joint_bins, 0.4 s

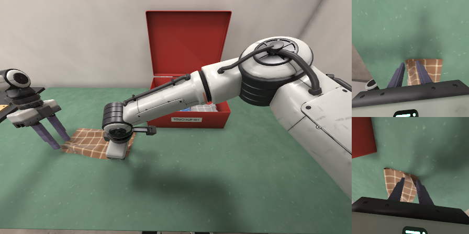R joints 101 -14 -112 84 87 -52 13, 404 211 835, 22 30 -93, -97 4 -22, 40. L joints 102 60 -122 63 115 -90 -93, 435 482 836, -28 -16 -95, 96 -4 -28, 40. Torso joints 310. Base. Head 0 46. Camera 151 0 1280, 70 0 -72, 0 -100 0

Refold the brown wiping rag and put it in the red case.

135 139 144 134 147 116 110 86 152 141 122 144 125 129 136 86 128 128 128 128 128 128
